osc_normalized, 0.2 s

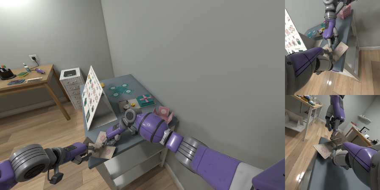R 503 17 2, -4 10 -99, 19 98 9, 0, tips 33 78 95, 29 110 121, 5 40 64, -10 38 59. L 431 160 49, -8 6 -99, -77 64 10, 0, tips 33 -78 94, 29 -110 121, 6 -41 64, -10 -38 59. Base. Camera 157 -29 576, 76 -27 -60, -34 -94 0

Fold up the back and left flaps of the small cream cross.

[0.000, 0.000, 0.000, 0.000, 0.000, 0.000, 1.00, 0.000, 0.000, 0.000, 0.000, 0.000, 0.000, 0.000, 0.000, 0.000, 0.000, 0.000, 0.000, 0.043, -0.026, -0.038, 0.000, 0.000, 0.000, 1.00, 0.000, 0.000, 0.000, -0.001, 0.003, 0.007, 0.000, 0.000, 0.000, 0.000, 0.000, 0.000, 0.000, 0.000, 0.000]
